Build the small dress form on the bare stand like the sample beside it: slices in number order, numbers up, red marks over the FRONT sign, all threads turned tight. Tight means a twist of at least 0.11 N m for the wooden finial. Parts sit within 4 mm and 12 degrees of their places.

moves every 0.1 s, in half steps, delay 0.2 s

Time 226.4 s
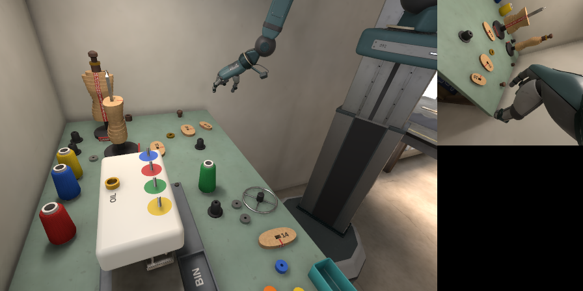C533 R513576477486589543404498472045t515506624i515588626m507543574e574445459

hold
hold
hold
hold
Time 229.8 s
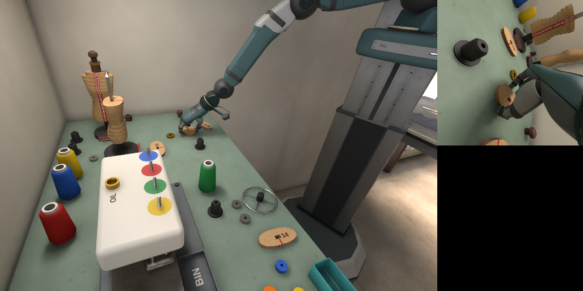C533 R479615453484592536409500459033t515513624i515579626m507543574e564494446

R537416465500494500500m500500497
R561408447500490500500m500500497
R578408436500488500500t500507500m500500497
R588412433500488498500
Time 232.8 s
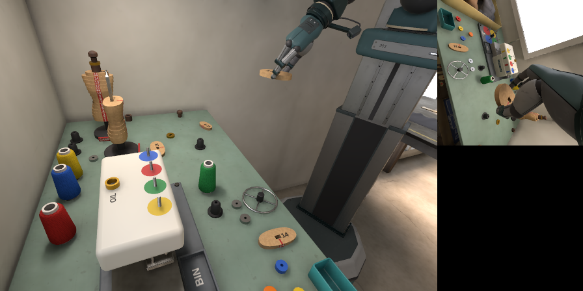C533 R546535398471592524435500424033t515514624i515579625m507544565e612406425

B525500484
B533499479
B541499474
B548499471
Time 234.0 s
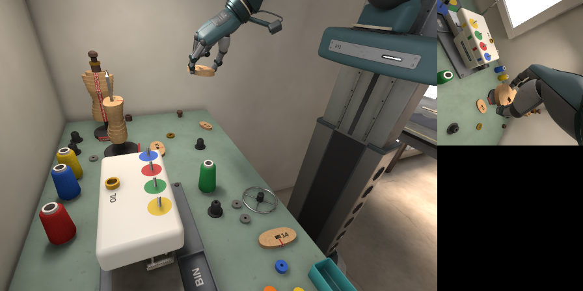C533 R491535393478592531418500442033t516514625i515579625m507544565e565405404

B571497456
B569497457
B565497459
B561497462
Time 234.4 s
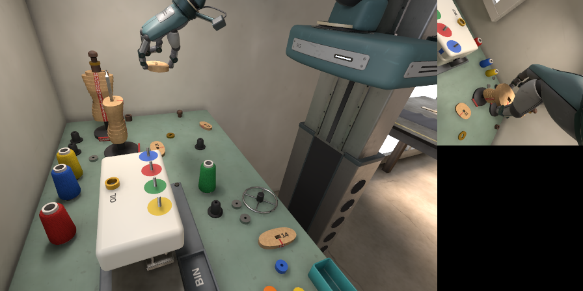C533 R462535396482592534411500454033t516514625i515579625m507544565e537405396

B556498467
B549498471
B543499474
B535499478
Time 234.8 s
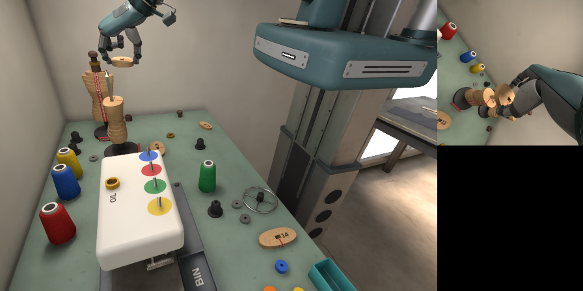C533 R438535402486592535407500464033t516514625i515579625m507544565e512405394

B527499484
R502500498 B518499488
B510499495
hold
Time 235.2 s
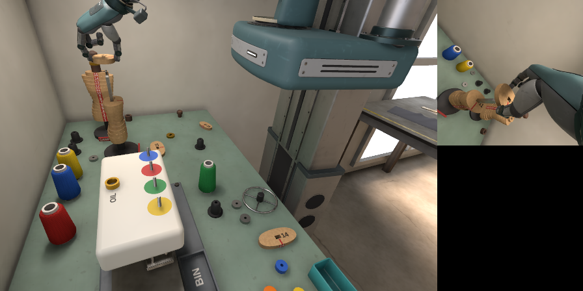C533 R425535406488592536405500470033t516514625i515579625m507544565e497405393

hold
hold
hold
hold
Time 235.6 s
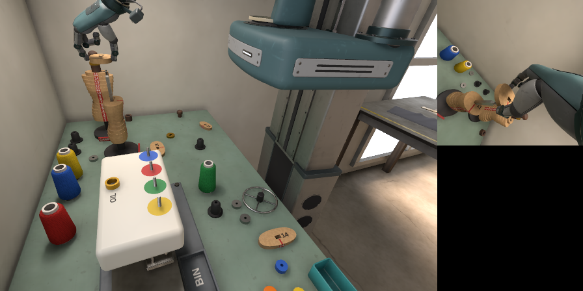C533 R424535405488592536405500470033t516514625i515579625m507544565e494406393

hold
hold
R502500502 B500500500
R502500502
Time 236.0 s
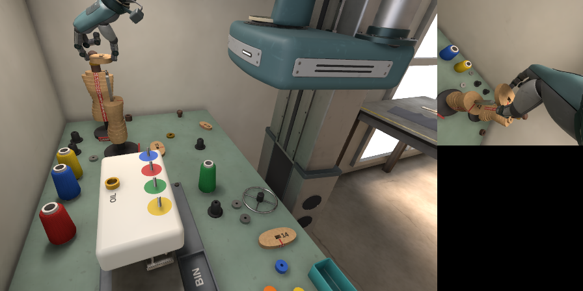C533 R424535406488592536405500470033t516514625i515579625m507544565e494406393

R502500504
R504500504
R504500504
R502498504500500500500
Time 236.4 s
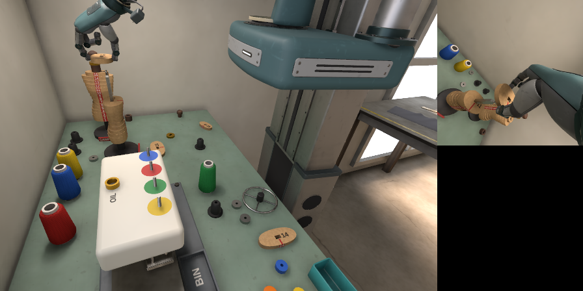C533 R425535406488592536405500470033t516514625i515579625m507544565e495406393

R502498504
R504500504
R502500502500500500500
hold
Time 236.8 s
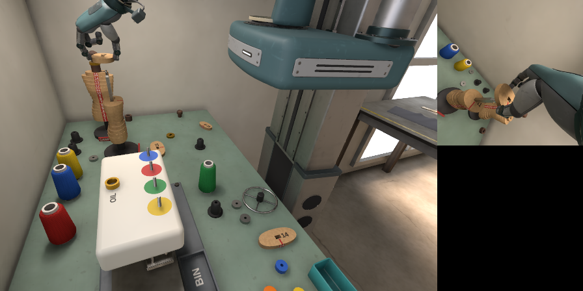C533 R425535407489592537405500470033t516514625i515579625m507544565e495405393

R500500500
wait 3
R498516502498502498500
R498532502498502496500
R498534502498502496500
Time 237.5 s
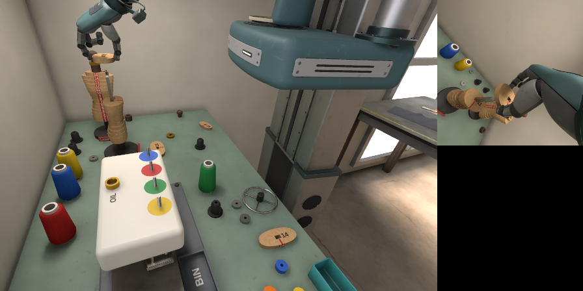C533 R426535407489592537404500470033t516514625i515579625m507544565e495405393

R498526502
R500522500
R500520500
R500522500
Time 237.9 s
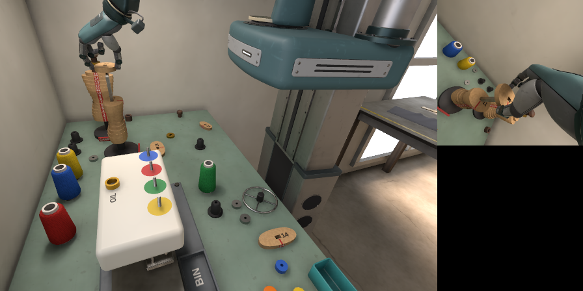C533 R425542408491593536404502472033t516514625i515579625m507544565e489409395

R500522500
R502522500
R500524498
R500538498
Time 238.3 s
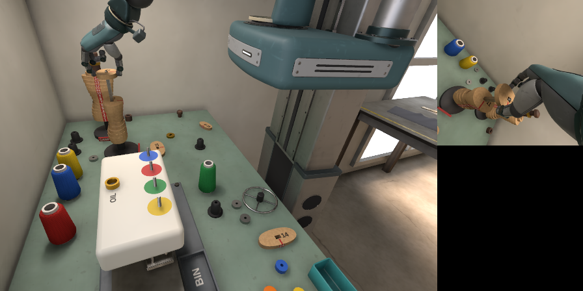C533 R425546408491593536404502472032t516514625i515579625m507544565e485412395

R500552500
R500564500
R500566500
R500552500
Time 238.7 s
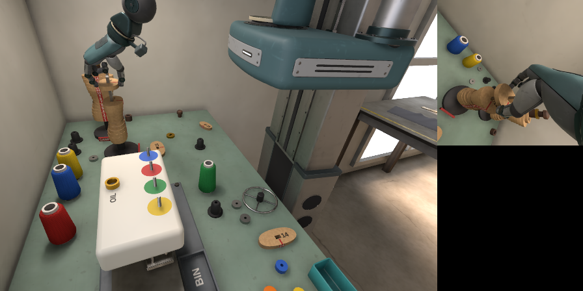C533 R425555407491593536404502472032t516514625i515579625m507544565e478417397

R502532500t500505499i500495500
R502514500t500502500i500498500
Rt500499500i500501500
Rt500496500i500503500
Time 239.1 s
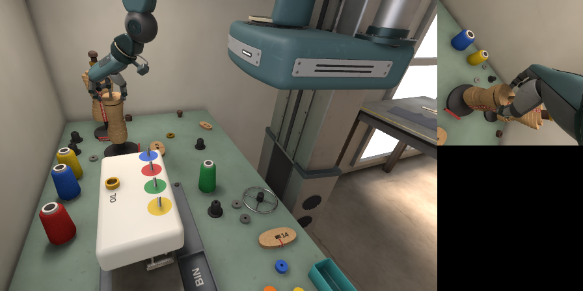C533 R425565407491593536404502472033t516514625i515579625m507544565e469426398

Rt500495500i500505500
Rt500493500i500507500m500499504
Rt500496500i500504500m500500506
Rm500500506
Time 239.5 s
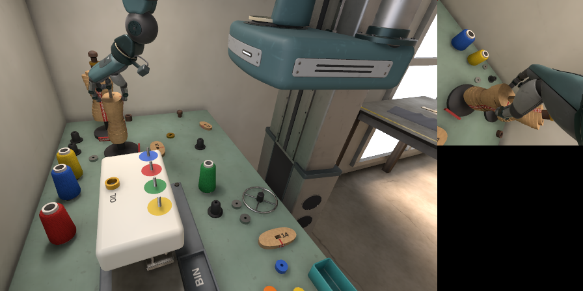C533 R425565407491593536404502472038t516511625i515583625m507544565e469427398

Rm500500505
Rm500500504
hold
hold
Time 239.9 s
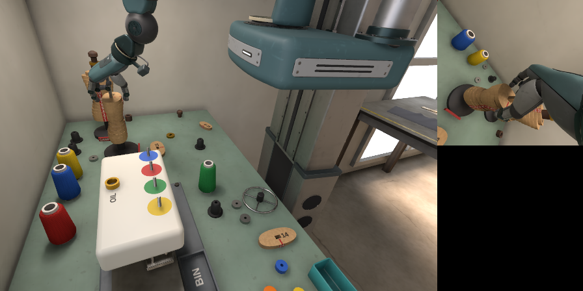C533 R425565407491593536404502472043t516507625i515586625m507544572e469427398

R500490496t499500500
R503482490500498500500m499500501
R505484484500496500500
R505494482502494500500
R508506481502492500500
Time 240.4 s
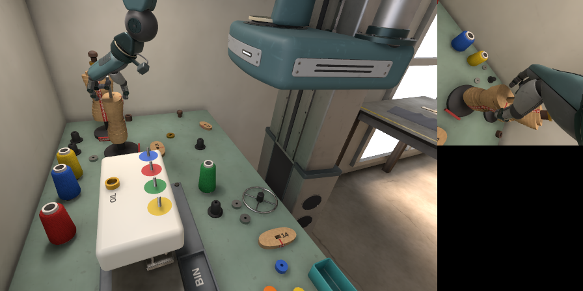C533 R426563407491593536404502471043t515507625i515586625m507544574e470425397

R510514481502492500500t500498500
R514522481504492502500t500502500i500495500m500500499
R516528479504490502500i500498500m501500500
R522538476506488502500i500497500m500500499
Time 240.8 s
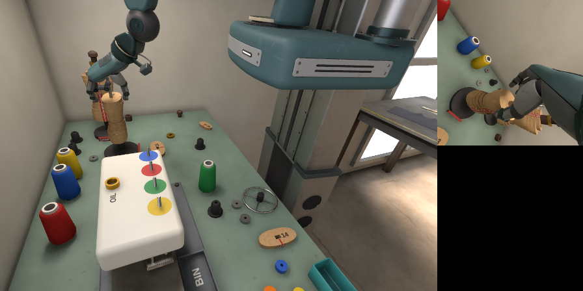C533 R427564403489592537406502466043t515507625i515586625m506544575e469425395

R530550476506486502500i500501500m501500500
R545570484510486505500
R557586495511486507500
R567596518515492507500
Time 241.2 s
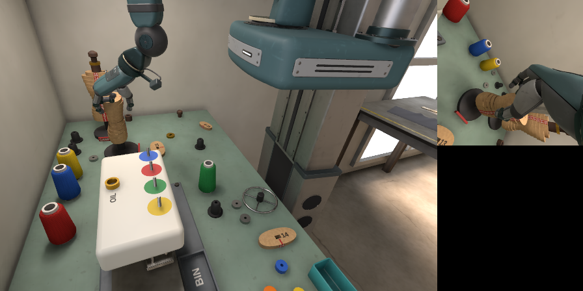C533 R432571398484591539409502459040t515509625i515583625m506544574e463433393

R571600542517498509500m499500500
R569598560517506511500
R561592567515512511500
R547580558513512509500
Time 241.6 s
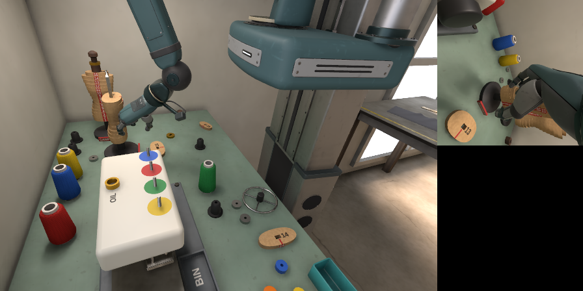C533 R444591402477585547412502453040t515509625i515584625m507544574e452460397

R533566543509510507500
R516538523
R505512508502502500500
hold
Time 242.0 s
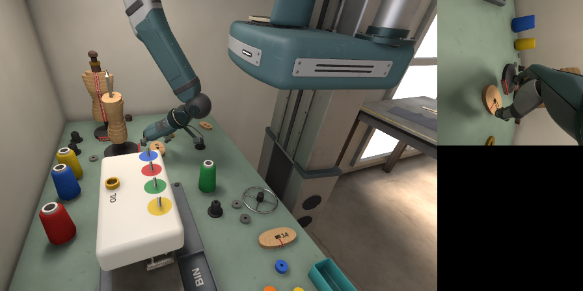C533 R455608414475579557408500460040t515509625i515584625m506544574e451486410

hold
R500512500
R500524500t500503500i500495500
R500528500
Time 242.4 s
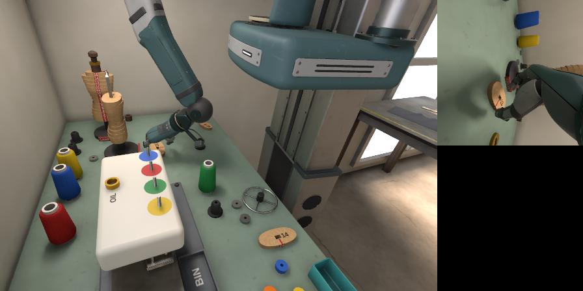C533 R455609415476578557408500461040t515509625i515584625m506544574e452488411

R498522500t500503500i500495500
R500514500t500503500i500495500
Rt500503500i500495500
Rt500503500i500495500
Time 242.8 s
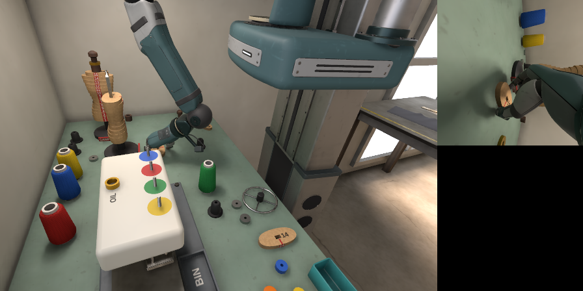C533 R455615415476578557408500461035t515512625i515579625m506544574e452493411

Rt500504500i500495500
Rt500501500i500498500
Rt501505499i501495499m500500499
R500498500498502500500t501506499i501494499m500500497
R498498502486512495500t501508499i501493499
R496496504473524490500i500493499m500500497
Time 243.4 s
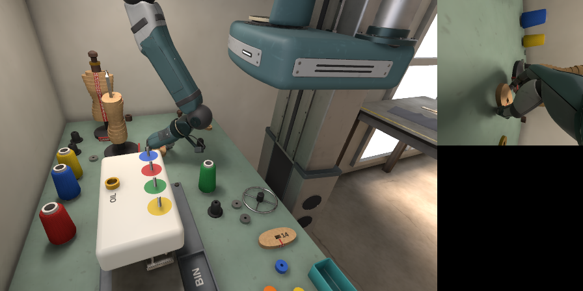C533 R455615415476578557408500461031t515514625i515575626m506544574e453494411

R494496505463534489500m500500497
R494496505459542491500m501500497
R495496508458546493500m501500497
R497496508462544495500
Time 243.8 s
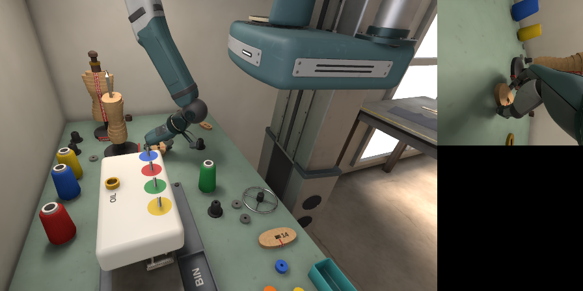C533 R455615415488588546403499475030t515515624i515575625m506544570e452487413

R498496506472536500500t500507499m500500497
R500492502482524501500
R500480500492512501500
R500464500
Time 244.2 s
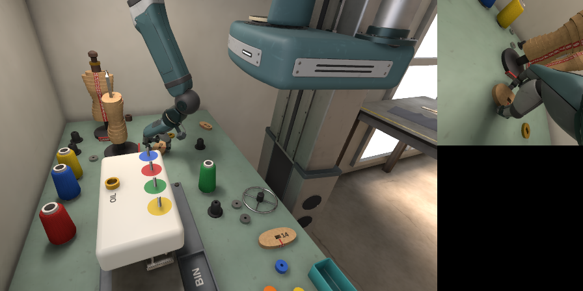C533 R455614415501597523400500506030t515515624i515575625m507544567e453480416

R496434500502498500500
R492404499504494500500
R484382503506494502500
R475372508507494507500
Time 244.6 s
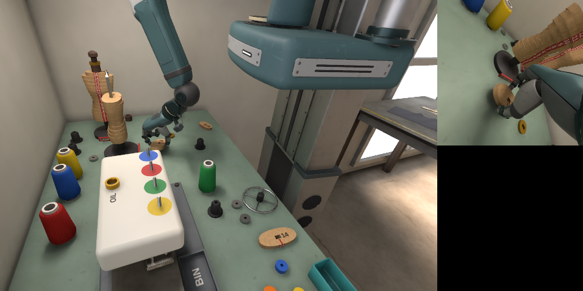C533 R454606415502598519401500511030t515515624i515575625m507544565e454471416

R467370515507496509500
R460374523507498511500
R452378528507500513500
R447382530509498513500
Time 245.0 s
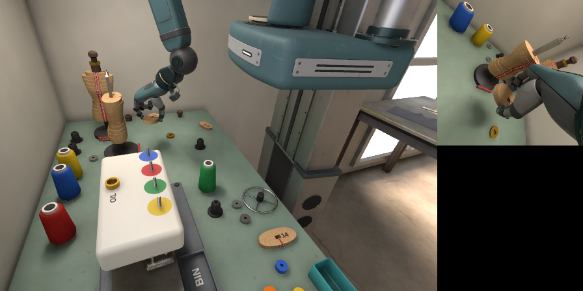C533 R449580417497597524400495507030t515515624i515575625m507544565e461444413

R442384525509494509500
R437388511510488505500
R434400474512474497500
R439420439515460487500
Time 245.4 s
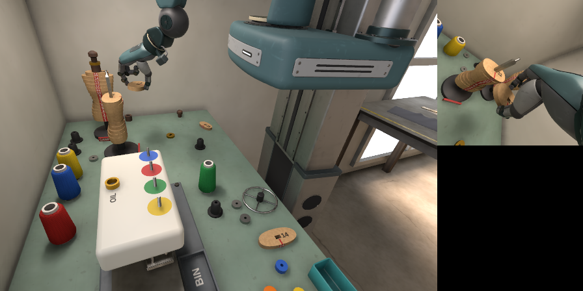C533 R438555423489595529401487504030t515515624i515575625m507544565e478420408

R456448422513458483500
R474474424511464483500
R490492451507478489500
hold
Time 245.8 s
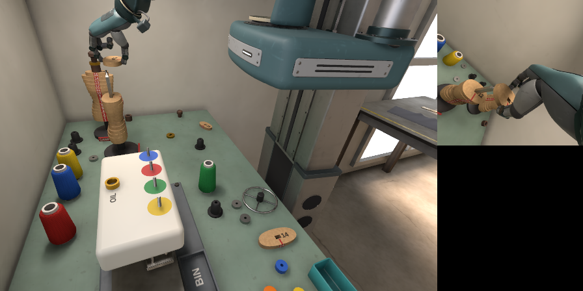C533 R426538414488592536402495480030t515515624i515575625m507544565e492407397

hold
hold
hold
R496514498496504502500
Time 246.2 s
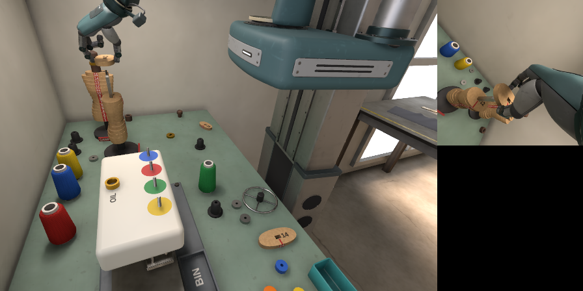C533 R425537408489592537405500470030t515515624i515575625m507544565e493406394

R494526500496506502500
R494530501496504502500
R498526500
R502524500
